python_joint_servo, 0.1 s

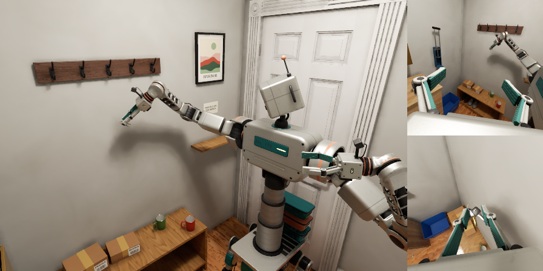R joints 116 65 -78 82 -157 114 -13, 633 -650 941, 61 -41 -67, -38 -90 21, 36. L joints 13 61 42 132 -77 78 -36, 375 301 951, 49 -87 -9, -87 -49 -8, 144. Torso joints 363. Camera 1151 666 1350, -60 -71 -35, -76 65 0
right.servo_j([2.027, 1.137, -1.365, 1.429, -2.744, 1.985, -0.227])
right.gripper.move(0.036)
left.servo_j([0.222, 1.065, 0.739, 2.307, -1.339, 1.364, -0.633])
left.gripper.move(0.144)
torso.move(0.363)

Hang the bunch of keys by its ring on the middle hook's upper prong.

right.servo_j([2.238, 1.063, -1.537, 1.361, -2.757, 1.968, -0.198])
right.gripper.move(0.033)
left.servo_j([0.222, 1.065, 0.739, 2.306, -1.339, 1.365, -0.634])
